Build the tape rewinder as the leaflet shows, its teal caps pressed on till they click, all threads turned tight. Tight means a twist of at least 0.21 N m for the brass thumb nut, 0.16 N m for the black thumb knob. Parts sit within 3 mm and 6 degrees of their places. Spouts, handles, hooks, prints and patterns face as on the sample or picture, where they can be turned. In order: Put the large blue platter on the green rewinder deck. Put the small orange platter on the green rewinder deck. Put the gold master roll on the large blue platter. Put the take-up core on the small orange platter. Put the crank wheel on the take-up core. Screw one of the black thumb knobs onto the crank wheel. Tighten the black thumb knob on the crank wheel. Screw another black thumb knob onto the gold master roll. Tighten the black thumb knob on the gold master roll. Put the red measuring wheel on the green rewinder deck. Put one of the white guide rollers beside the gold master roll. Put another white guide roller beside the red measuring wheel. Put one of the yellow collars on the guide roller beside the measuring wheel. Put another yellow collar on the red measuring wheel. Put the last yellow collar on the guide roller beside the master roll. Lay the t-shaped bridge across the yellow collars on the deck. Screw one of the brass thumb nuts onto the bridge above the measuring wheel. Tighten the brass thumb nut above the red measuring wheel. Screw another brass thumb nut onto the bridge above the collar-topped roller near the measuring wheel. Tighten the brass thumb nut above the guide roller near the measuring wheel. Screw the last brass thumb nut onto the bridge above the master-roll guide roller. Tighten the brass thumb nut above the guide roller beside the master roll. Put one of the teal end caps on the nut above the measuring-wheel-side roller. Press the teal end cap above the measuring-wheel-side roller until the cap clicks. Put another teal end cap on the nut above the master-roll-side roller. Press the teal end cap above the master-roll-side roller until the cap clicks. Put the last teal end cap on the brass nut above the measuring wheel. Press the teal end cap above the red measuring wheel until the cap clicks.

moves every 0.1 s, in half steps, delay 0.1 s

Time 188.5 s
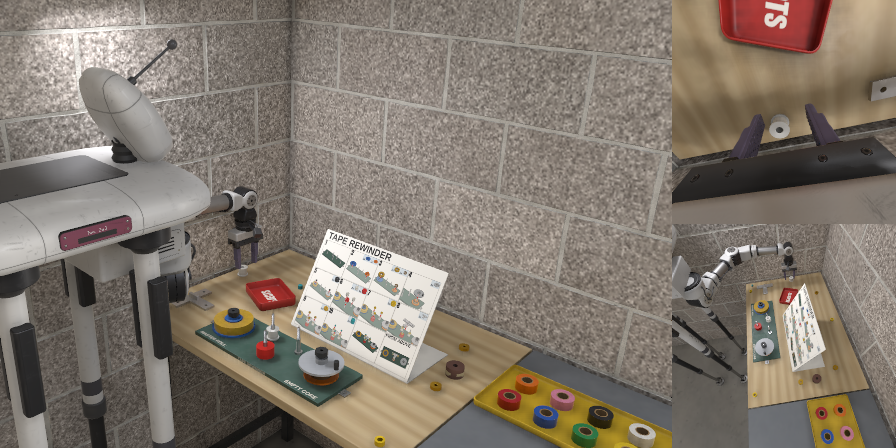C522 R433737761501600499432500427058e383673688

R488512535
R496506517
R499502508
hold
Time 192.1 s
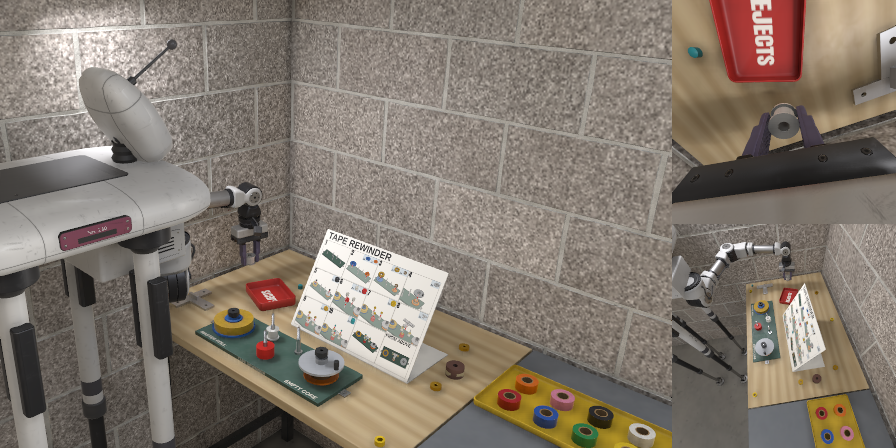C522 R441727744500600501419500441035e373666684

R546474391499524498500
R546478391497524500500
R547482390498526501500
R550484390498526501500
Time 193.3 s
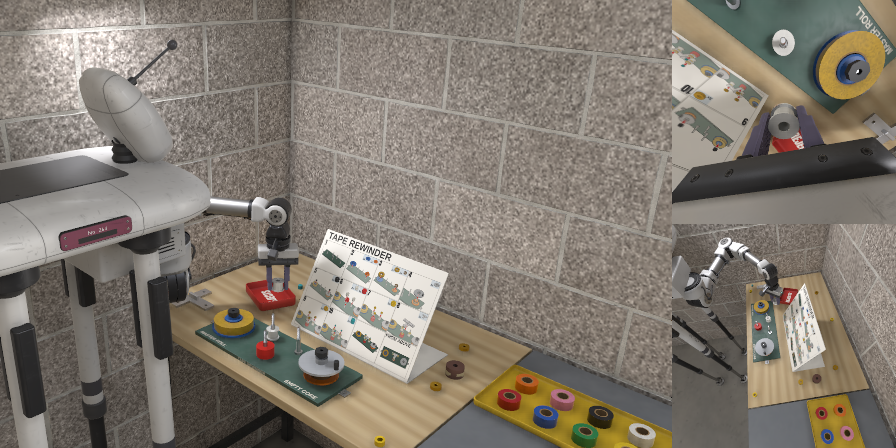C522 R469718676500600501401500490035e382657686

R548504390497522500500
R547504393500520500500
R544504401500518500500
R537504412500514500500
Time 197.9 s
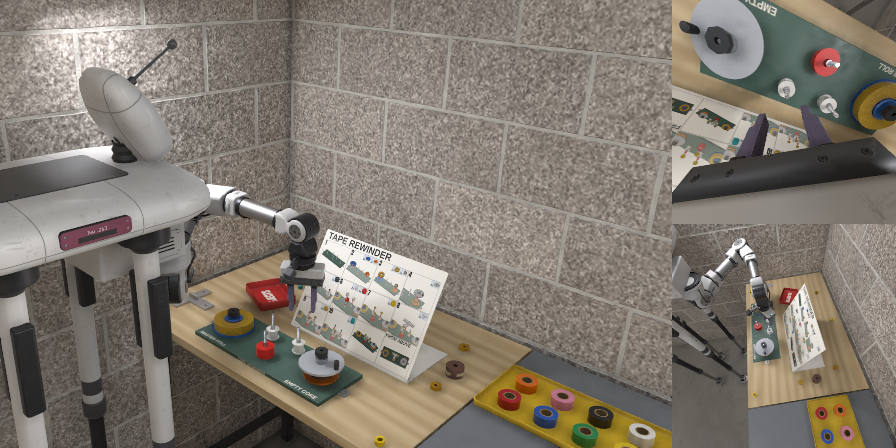C522 R487709646500600500401500513046e408651689

R529388525500504500500
R537392534
R547400542
R560414551500502500500
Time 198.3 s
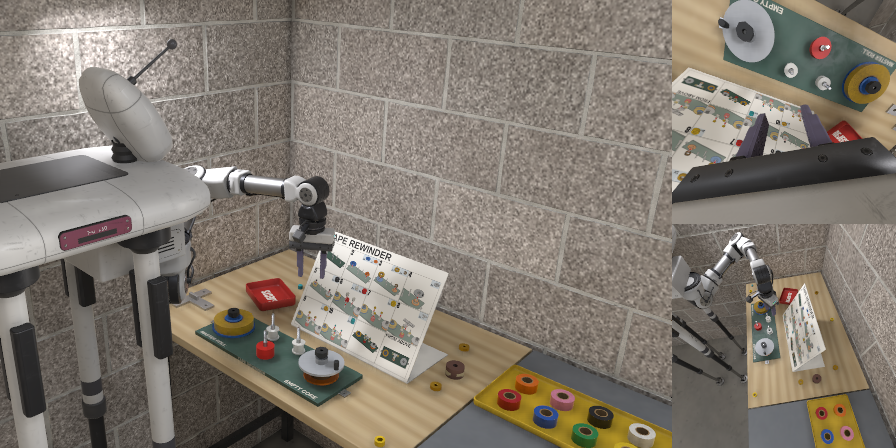C522 R493689651500600500401500514046e410644687

R570432559
R572458565500502500500
R567482561
R551500546
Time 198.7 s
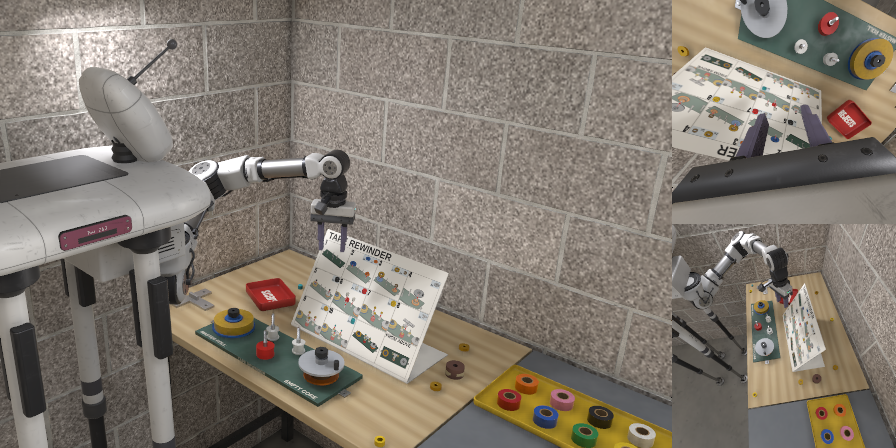C522 R508677664499600499401499516046e423640684

R533506529
R515506514
R505502506
hold
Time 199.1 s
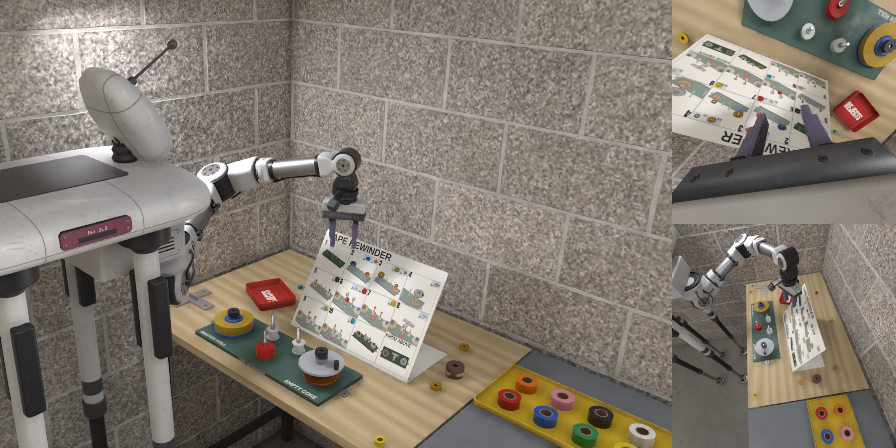C522 R512678668500600500401500516046e426640683

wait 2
B503501500
B513502500
B528505500
R503504503 B544507500
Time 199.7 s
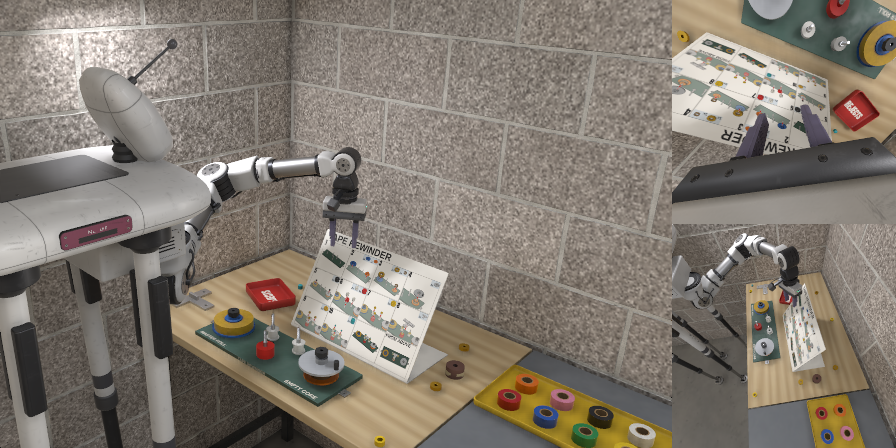C522 R513677670500600500401500516046e429640688

B556509500
B562510500
B563510500
B560510500
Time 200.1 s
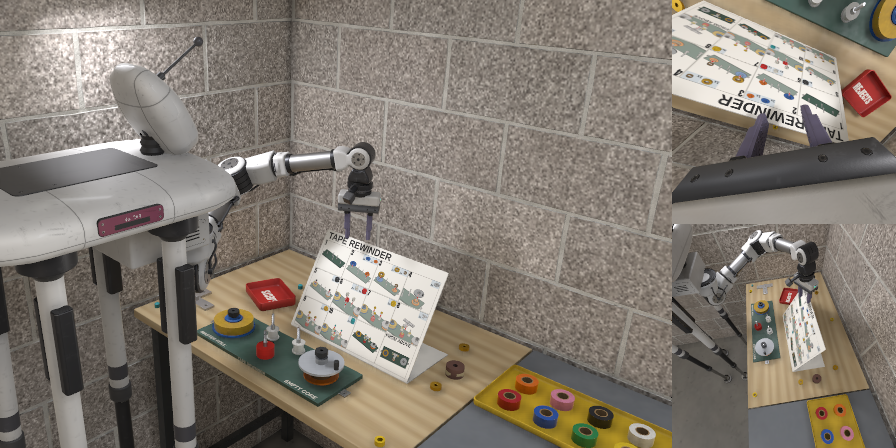C522 R526678689500600500401500516046e442640707

B553509500
B541507499
B526504499
B511502500
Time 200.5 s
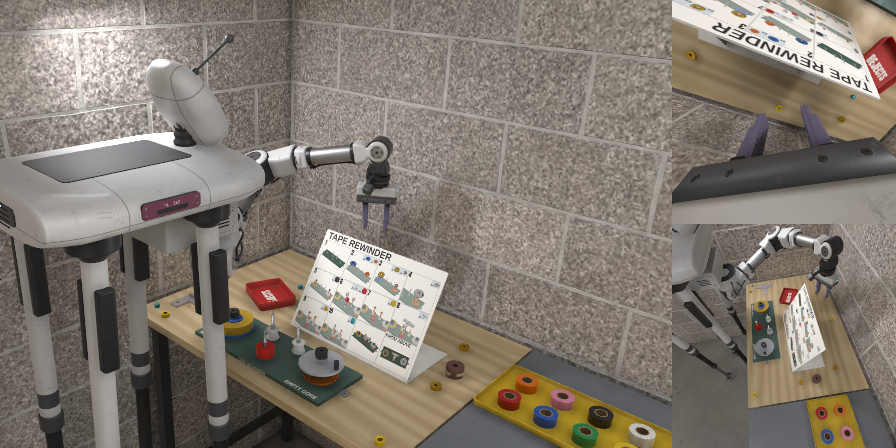C522 R536678705500600500401500516046e450640720

R499496496502502499500
hold
hold
hold
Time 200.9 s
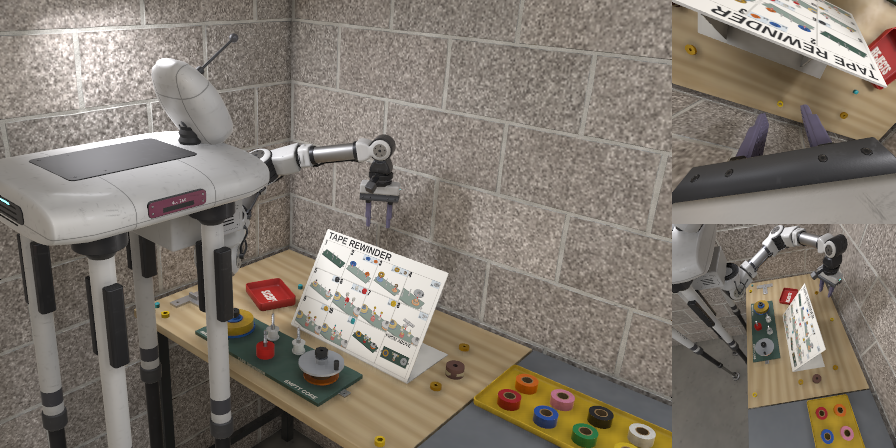C522 R538678707500600500401500517046e452640723

hold
hold
R508500512
R519504528
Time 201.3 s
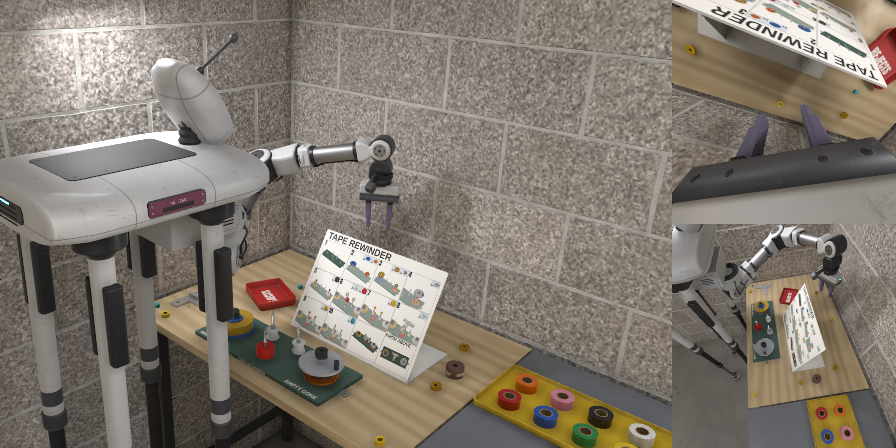C522 R538678708500600500401500517046e452640723

R531532545500502500500
R537564555
R536590554500502500500
R531602548500502500500
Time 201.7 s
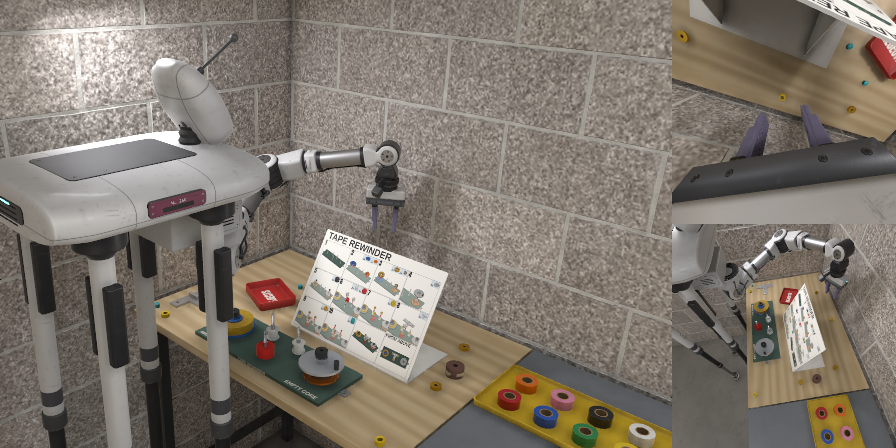C522 R544686716500600500402500517046e456644723

R526608539502504499500
R520612533502504499500
R516614528502504499500
R515616524
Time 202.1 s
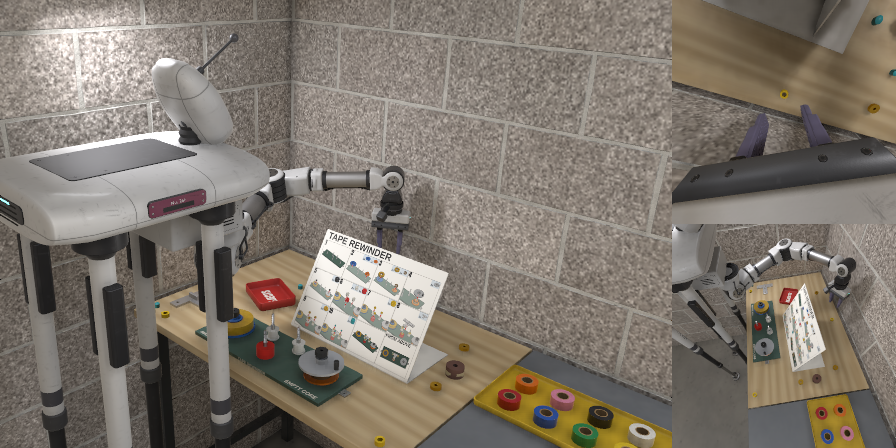C522 R549710724500600500402500520046e459658726

R514616519500504500500
R512614516
R506606513
R505592512502502499500
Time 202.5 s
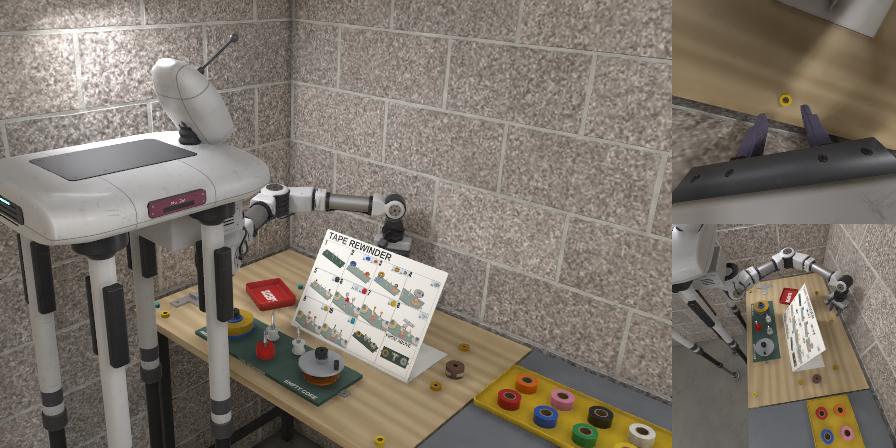C522 R552733728500600500402500522046e462670727

R504564507
R503540503
R501518502
R500508500
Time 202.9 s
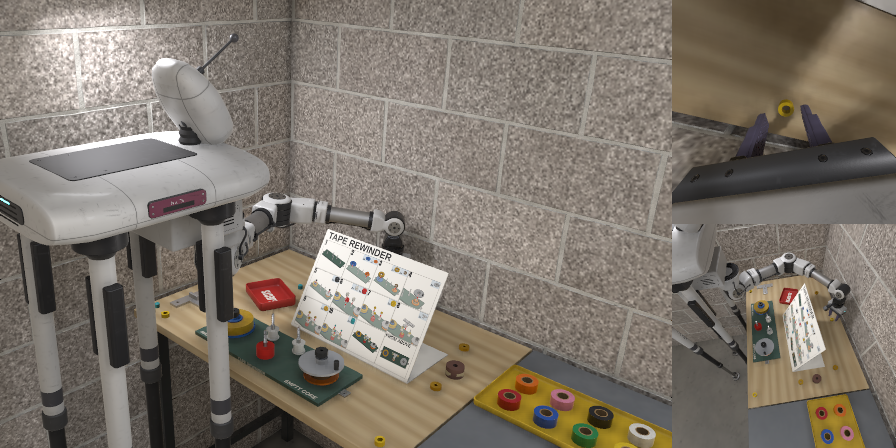C522 R552743729500600500403500523046e462674726

R500502500
hold
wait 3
R497512500
R496522501
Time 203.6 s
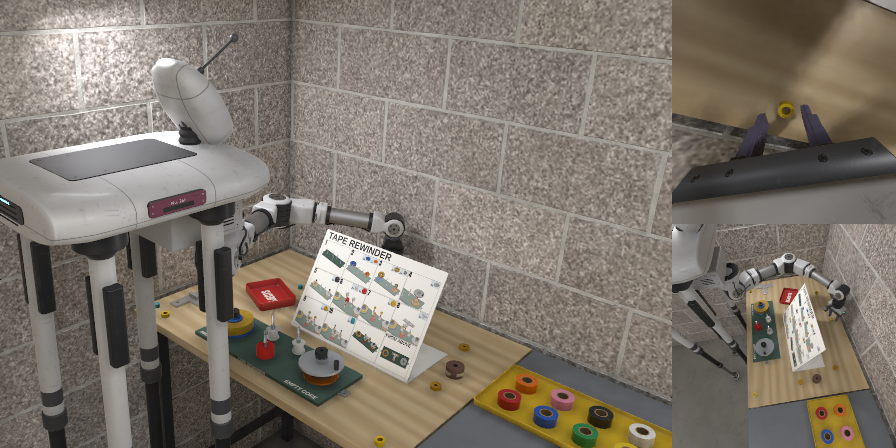C522 R552744729501600500403500523046e462675726

R496528501
R498520501501500502460
R498514501501500502460
R500508500500500500460
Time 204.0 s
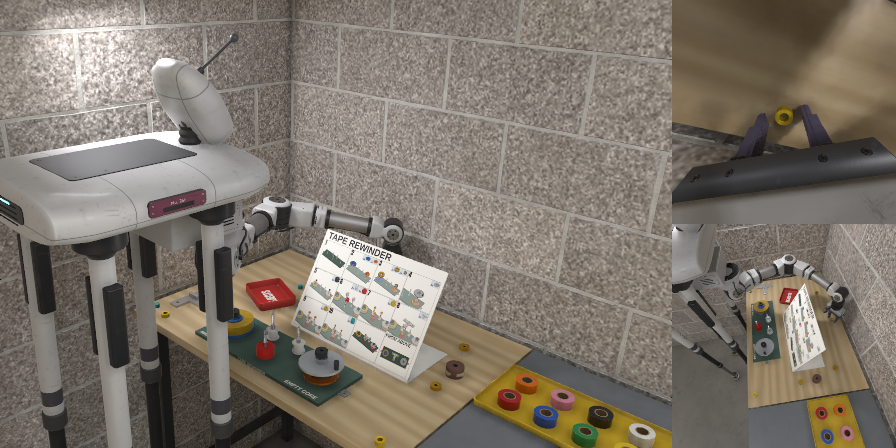C522 R551748729500600501403500523046e462677726

hold
hold
hold
hold
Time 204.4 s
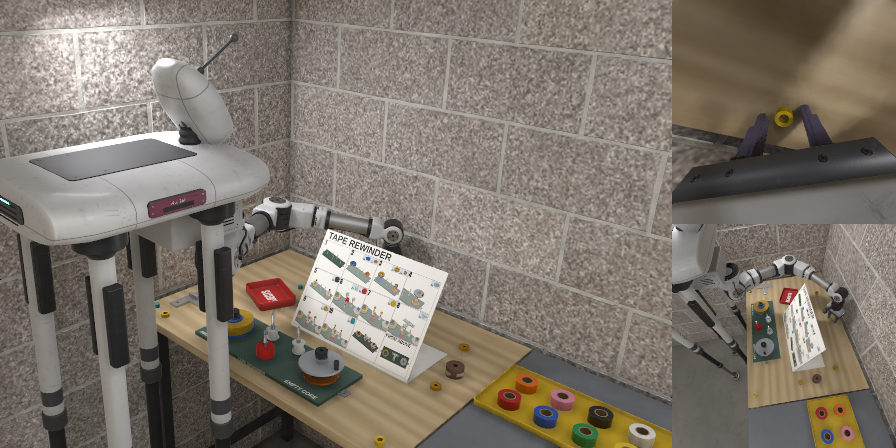C522 R551749729500600500403500523044e462677726

R500500500500500500464
hold
hold
R500484500
R500462500
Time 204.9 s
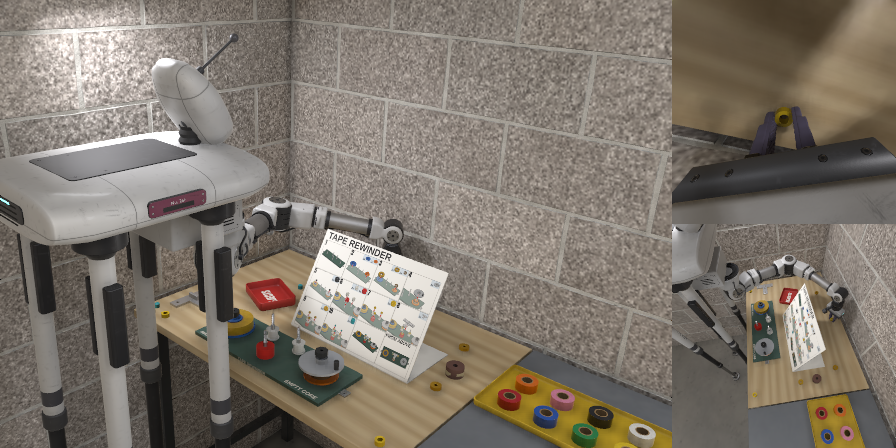C522 R551749729500600500403500523023e462677726

R499428498500502500500
R496404498
R493388495500502500500
R490384495498502501500
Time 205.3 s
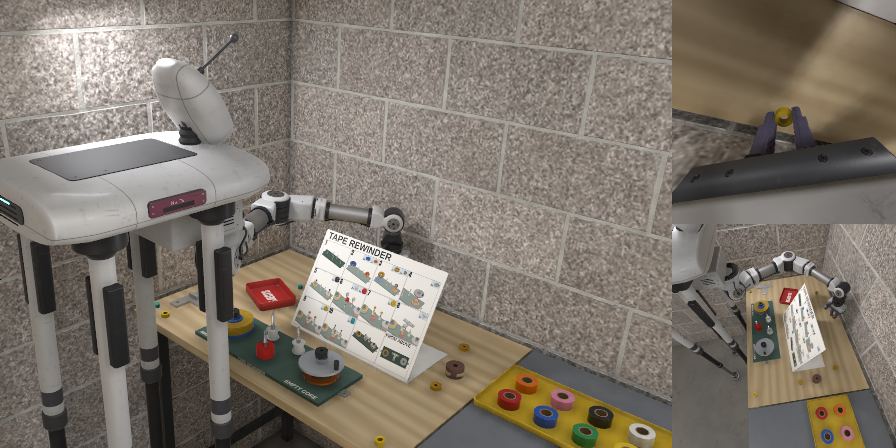C522 R551736729500600501403500524023e461671727

R491384492498504501500
R488384492
R484384488500504500500
R478384487
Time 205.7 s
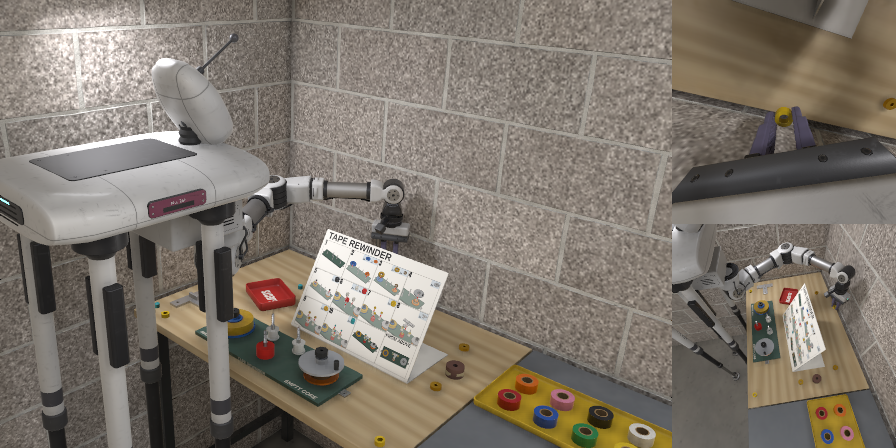C522 R549710727500600500403500526023e458656726

R473388484500504500500
R467390481
R458396473500504500500
R447406467
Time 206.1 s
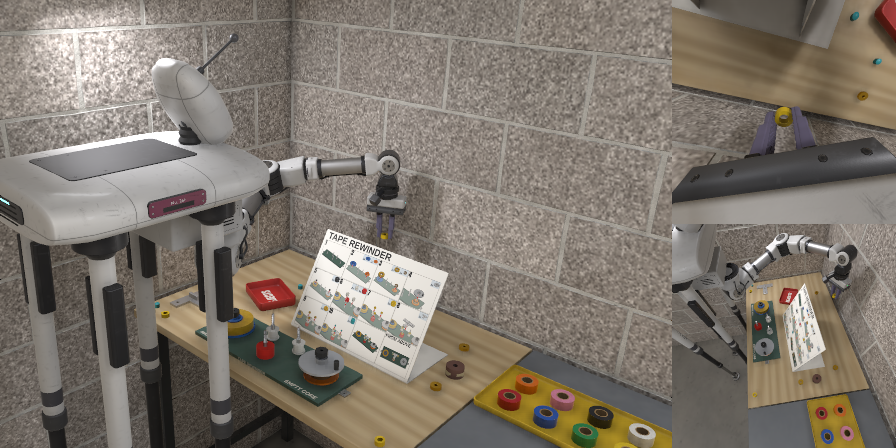C522 R543688724500600501404500528023e453645724

R437432462498502501500
R435460461498502501500
R447488469
R465502480
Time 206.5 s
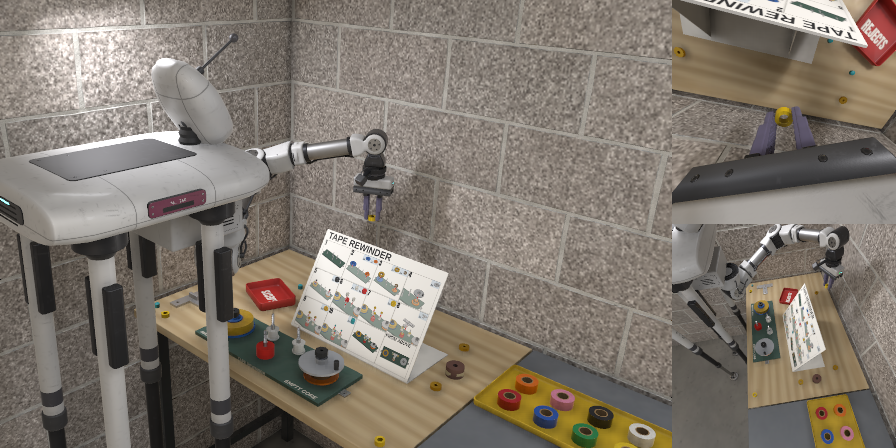C522 R531675716500600501405500530023e443640724

R484506490
R495504497
hold
hold
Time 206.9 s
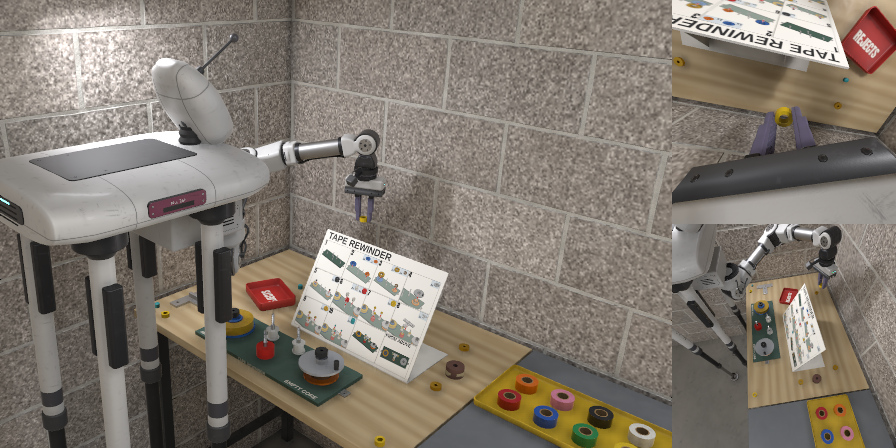C522 R527676714500600500405500530023e441640724

B497499500
B489496500
B477492500
B464487500
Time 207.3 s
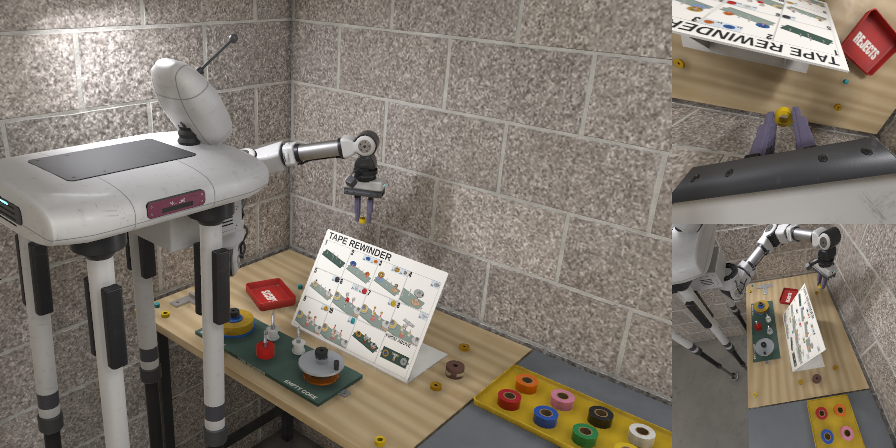C522 R526677711500600500405500530023e439640721

B453483500
B444480500
B438479500
B435478499
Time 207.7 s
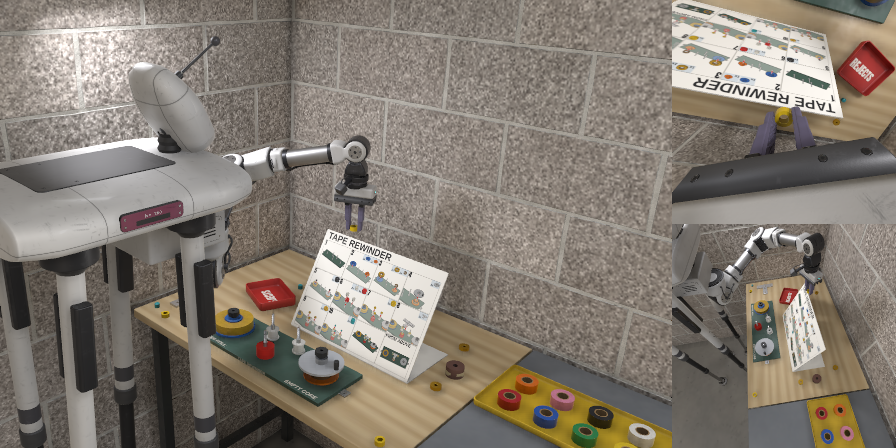C522 R517676690500600500405500530023e431640700

B435477499
B437477500
B441479500
B448482500
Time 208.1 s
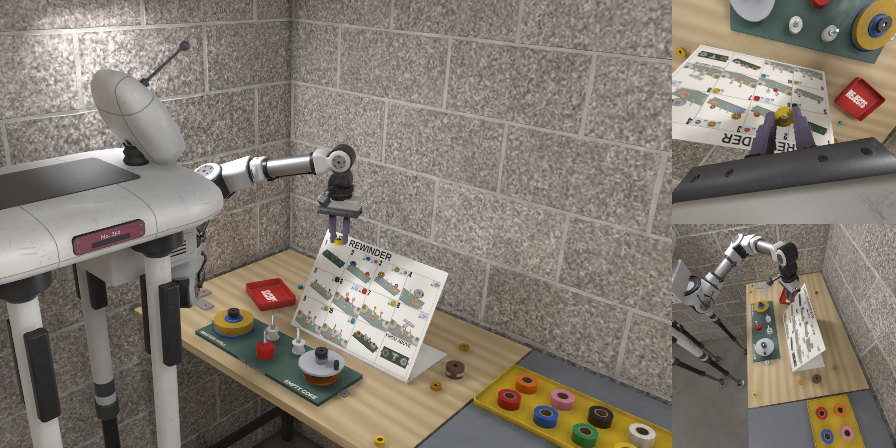C522 R508676668500600500405500530023e423640681

B458486500
B470489500
B482494500
hold
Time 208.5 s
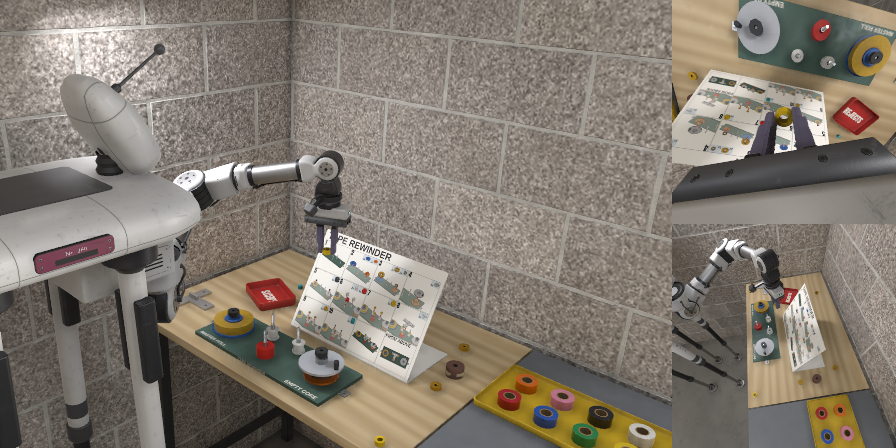C522 R501676651500600501405500530023e414640662

hold
hold
hold
hold
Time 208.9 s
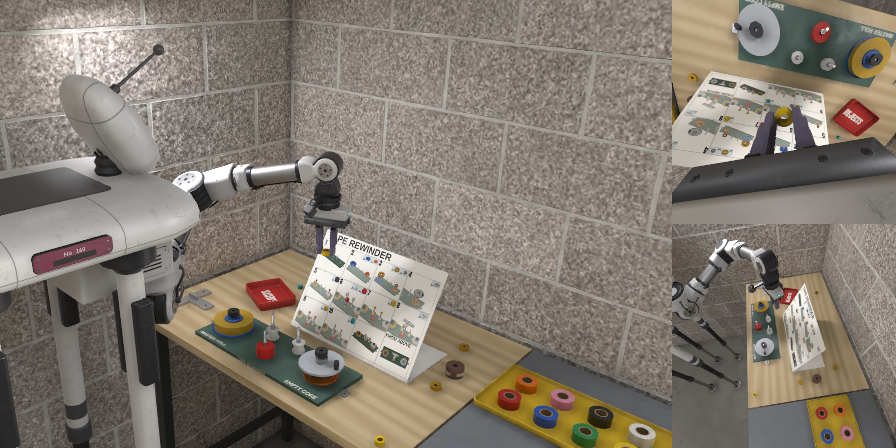C522 R501676652500600500405500530023e414640662

hold
hold
R488500492
R473502484
R456530477500502500500
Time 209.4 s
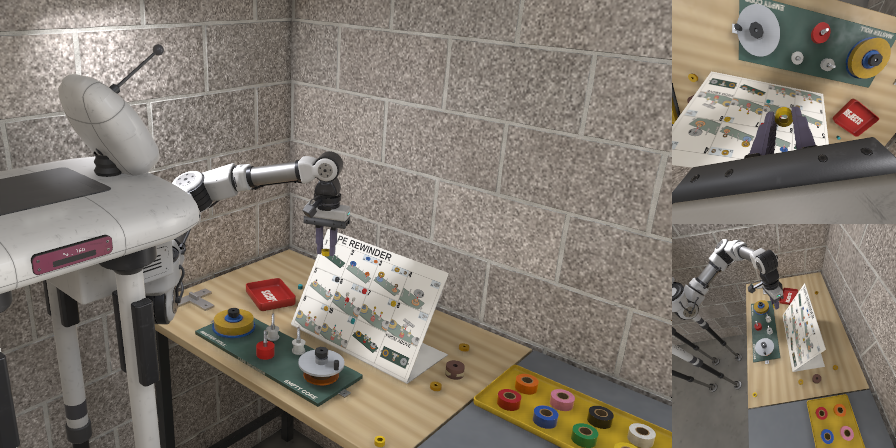C522 R499676651500600500405500530023e412640662

R448566474
R452594475
R460604479498502501500
R470610484500504500500
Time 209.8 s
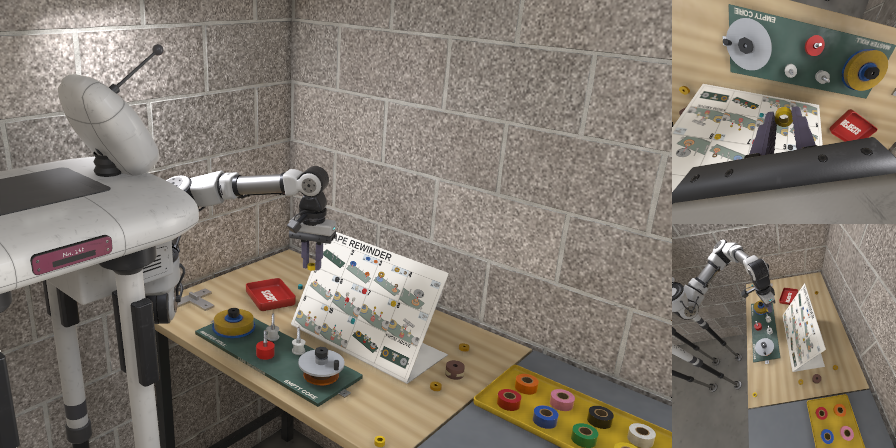C522 R491687646500600500405500531023e404645664

R475612487500504500500
R482604492
R486590493500502500500
R493564495
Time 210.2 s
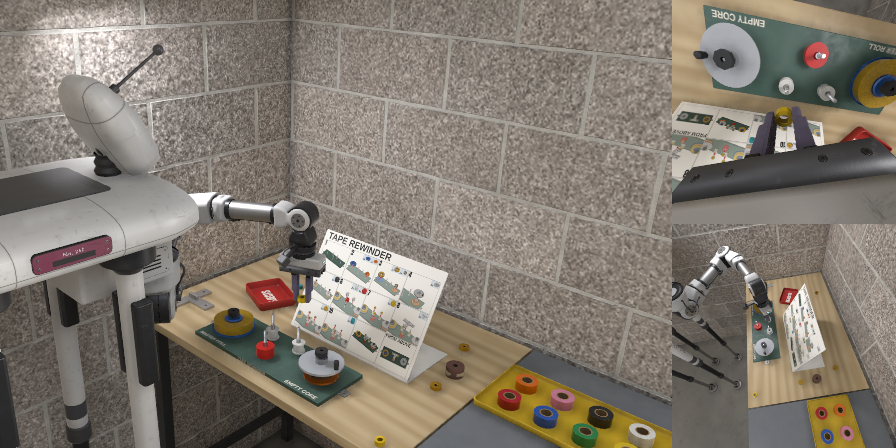C522 R486709644500600500406500533023e399656667

R496538498
R499518498
R497508500
hold
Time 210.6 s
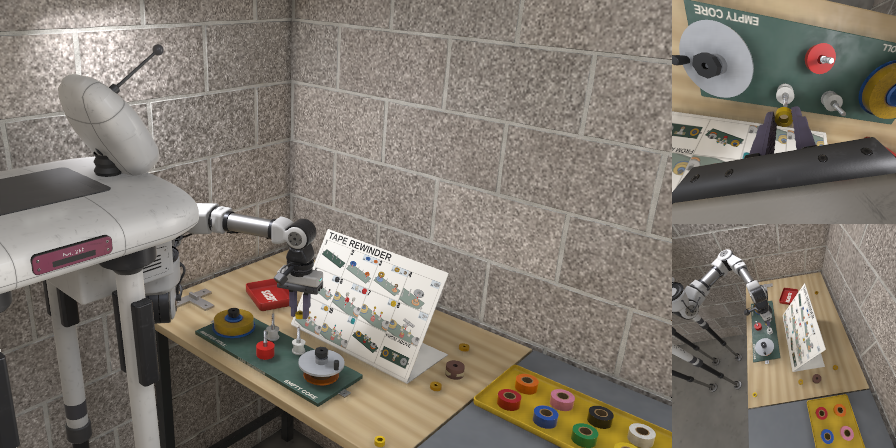C522 R485718643500600500406500533023e398661667

hold
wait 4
R501500502
hold
R501502502
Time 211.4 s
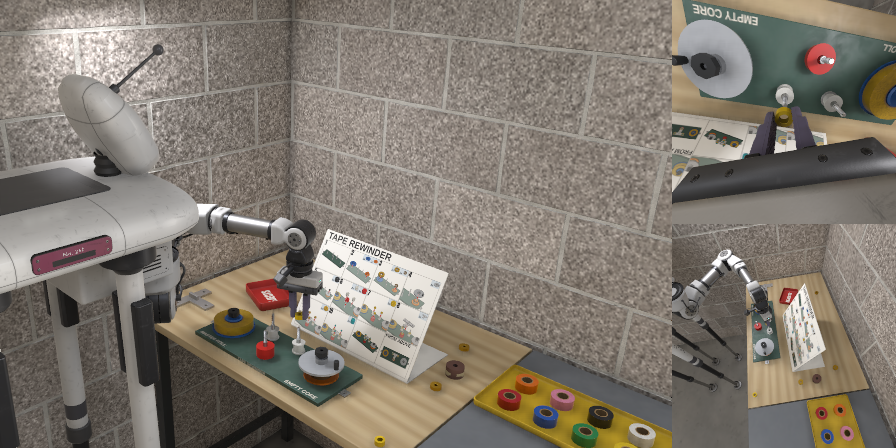C522 R484719643500600500406500533023e398661667

hold
hold
hold
R500510500
R498524501
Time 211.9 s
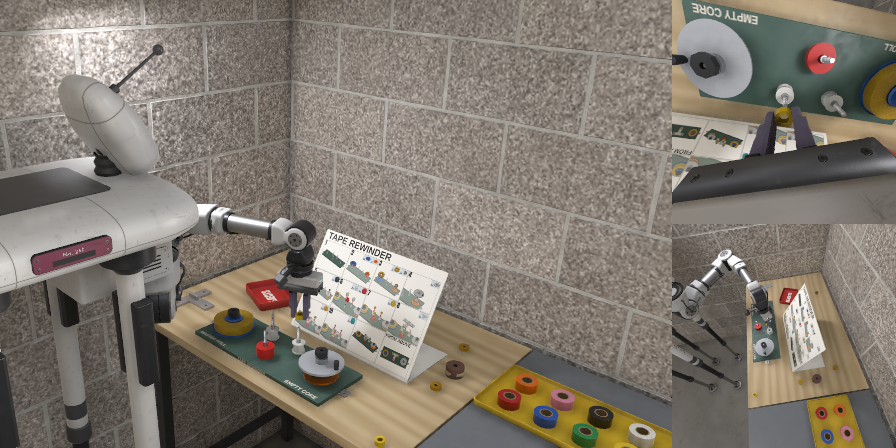C522 R485719643500600500406500533023e398661667

R498544501
R498556501
R500560500
R500552500
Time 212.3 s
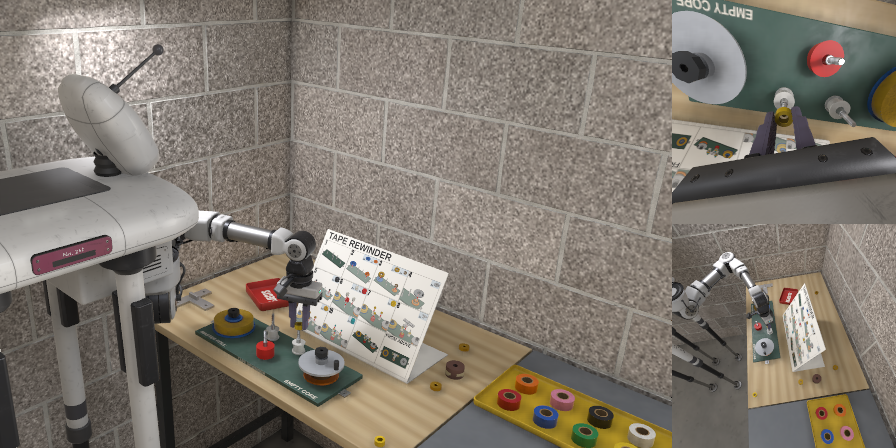C522 R484729643500600500406500533023e398666668

R499540498
R499528498
R500522500
R501518502
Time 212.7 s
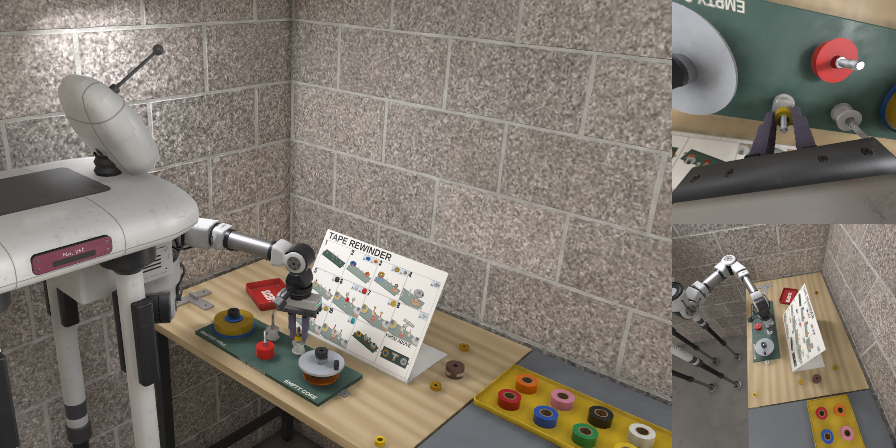C522 R484736643500600500406500533023e398669668

R500512500
hold
hold
R500502500498500501514
hold
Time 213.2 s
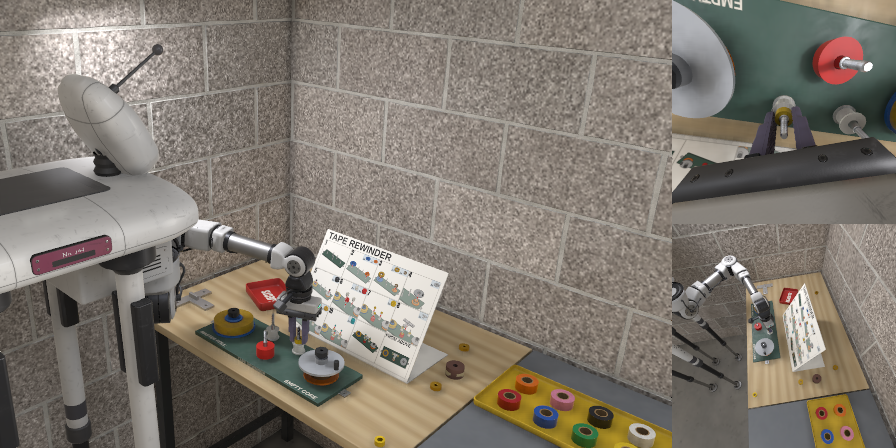C522 R484737643500600500406500533023e398670668

hold
hold
hold
hold
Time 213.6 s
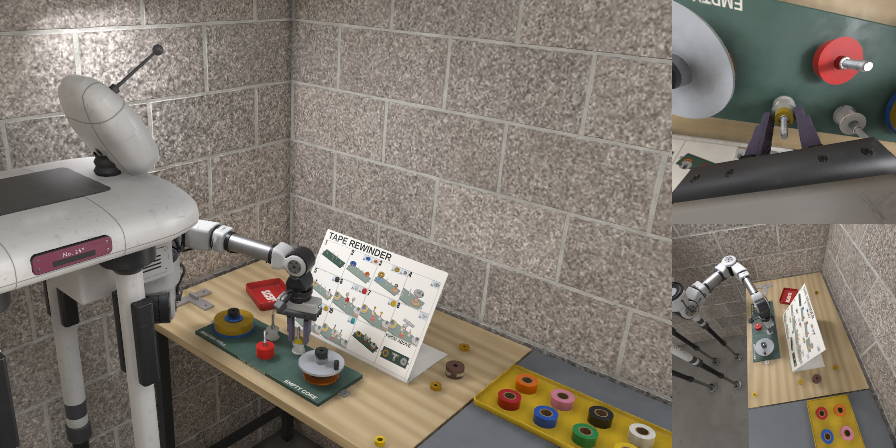C522 R484737643500600500406500533037e398670668

hold
hold
R500484500
R500466500500500500509
R500444500
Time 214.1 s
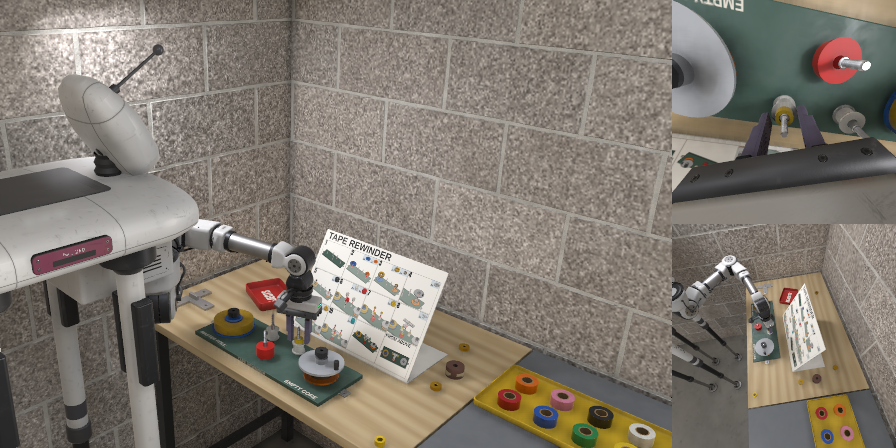C522 R484734643500600500406500533037e398668668

R499434496
R496434480
R496444459
R508454430500498500500
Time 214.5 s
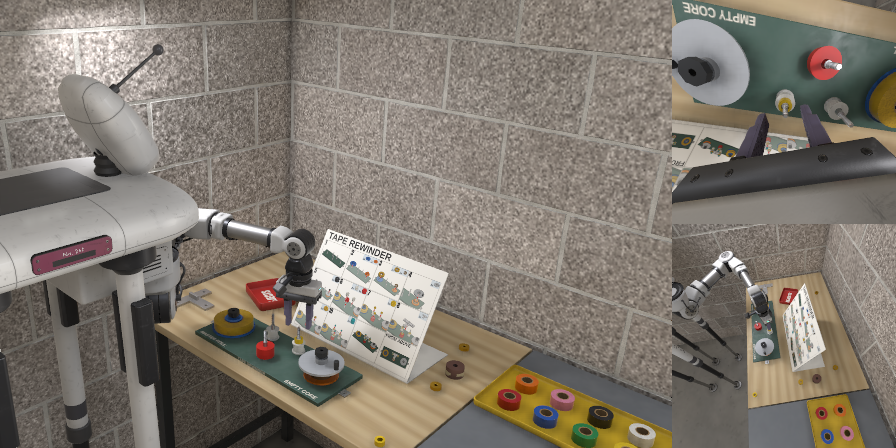C522 R484722639500600500406500533046e398662667

R523464408
R540476396500496500500
R548488397
R555498399500496500500
